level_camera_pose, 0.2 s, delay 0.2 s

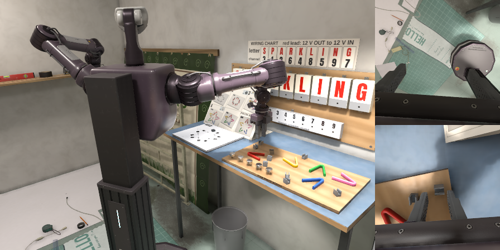R 349 505 1206, 0 100 0, 85 0 53, 33. L -530 300 1438, 0 100 0, 92 0 -40, 110. Base. Camera 571, -2 33 94, 100 5 0
R587626551500600500585500553033 L368575609500600500592500460110 B500500500

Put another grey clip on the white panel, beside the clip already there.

R588628551500600500584500554033 L367575610500600500592500460110
